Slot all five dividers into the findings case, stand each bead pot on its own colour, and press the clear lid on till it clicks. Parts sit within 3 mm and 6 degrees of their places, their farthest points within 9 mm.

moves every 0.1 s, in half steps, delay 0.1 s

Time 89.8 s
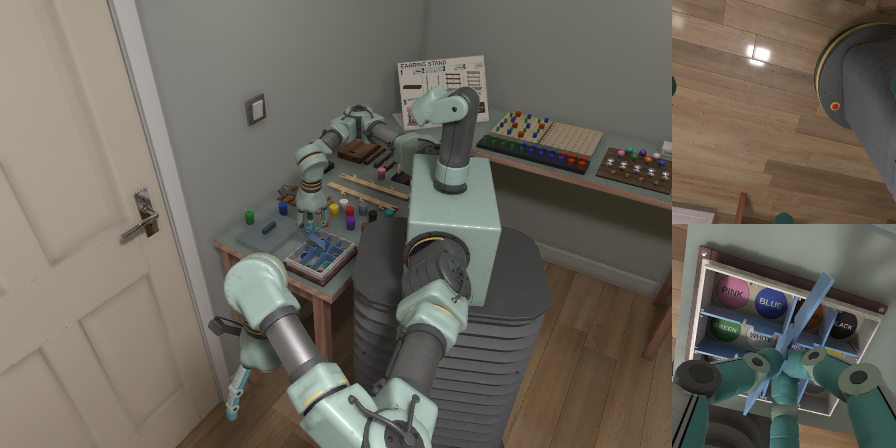C537 R479722526495600502566501576000t500491646i506504646m495504646e511663587 L473681370500600500481500598142t500582647i571459647m429459647e516646320

R505536470
hold
R503510499
hold
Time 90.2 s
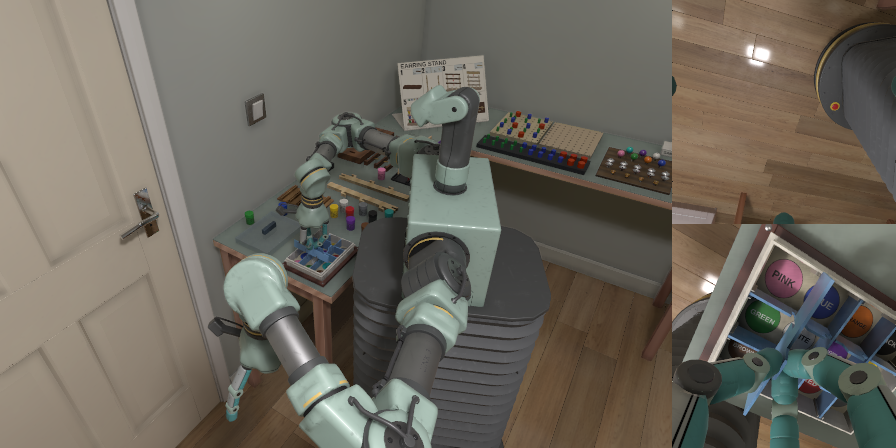C537 R480727520495600502556502583000t500491646i506504646m495504646e508666585 L473681370500600500481500598142t500582647i571459647m429459647e516646320

hold
hold
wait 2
R502498504
hold
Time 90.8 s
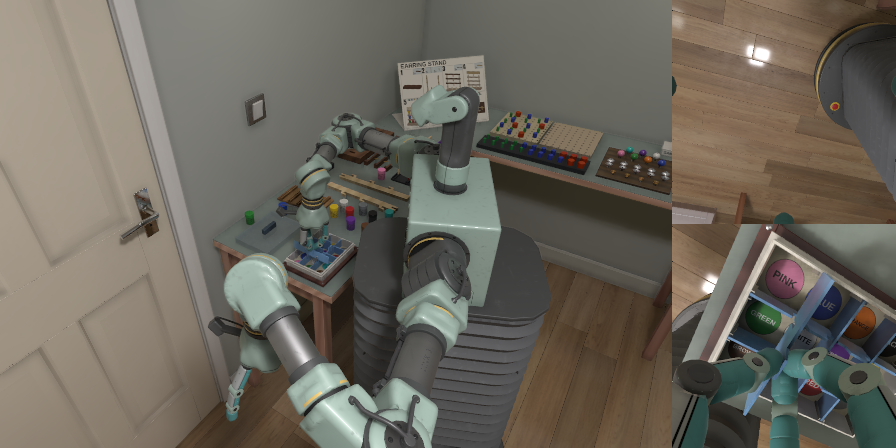C537 R480727520495600501556502583000t500491646i506504646m495504646e508667585 L473681370500600500481500598142t500582647i571459647m429459647e516646320

R502498504
hold
hold
R502500501501500498500
R503502499502502497500
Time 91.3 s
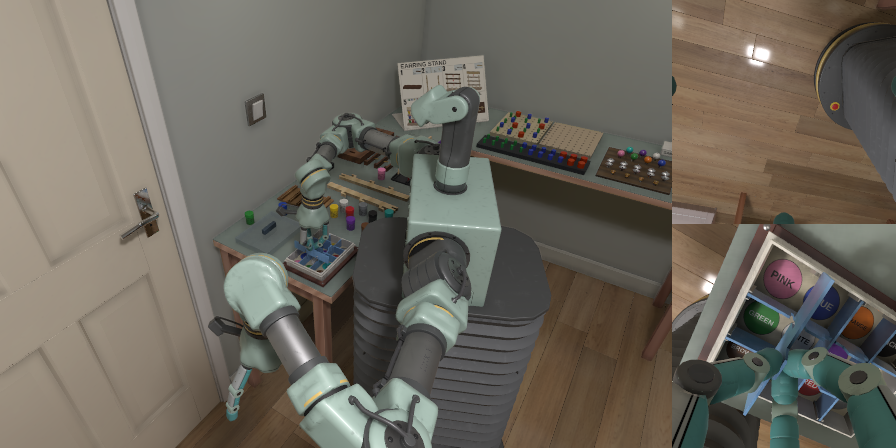C537 R480727521495600501556502583000t500491646i506504646m495504646e509667585 L473681370500600500481500598142t500582647i571459647m429459647e516646320

R503504499502504497500
R504508501
R504510501
R507508500
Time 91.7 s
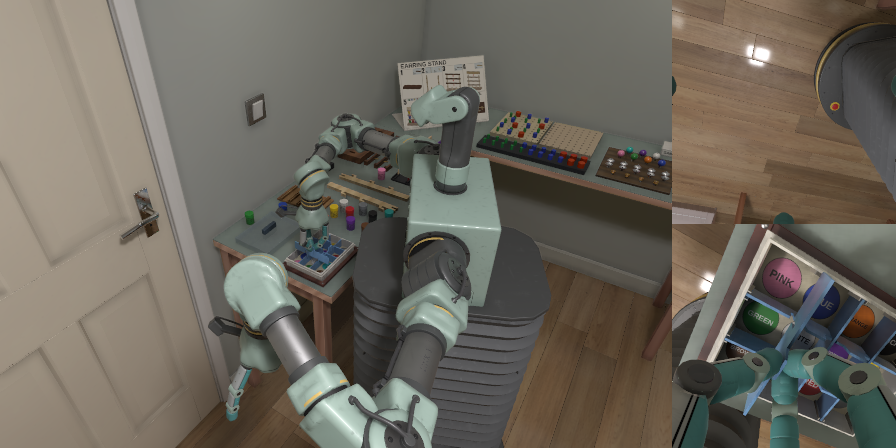C537 R480729521496600503558500582000t500491646i506504646m495504646e508667584 L473681370500600500481500598142t500582647i571459647m429459647e516646320

R506506499498500499500
R503506499498500496500
R500508500496500495500
R498510503494500494500
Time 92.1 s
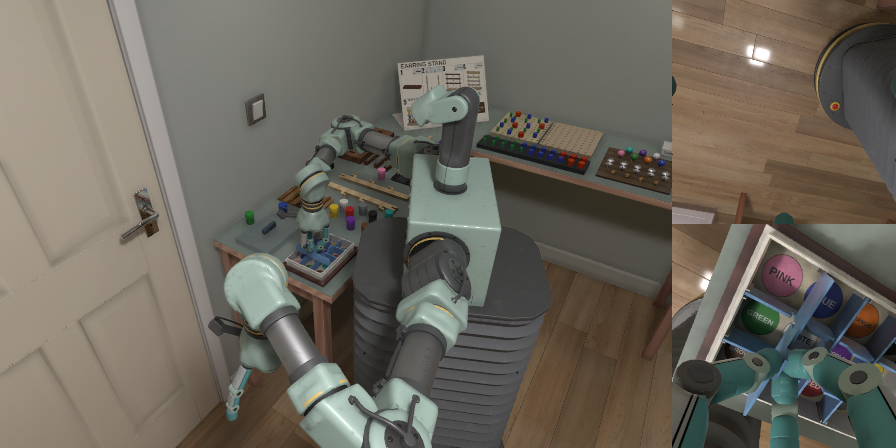C537 R481730520497600502558500582000t500491646i506504646m495504646e508668584 L473681370500600500481500598142t500582647i571459647m429459647e516646320

R499512504494500494500
R499514504
R501516503t500513493
R502496501500500500500m517489488
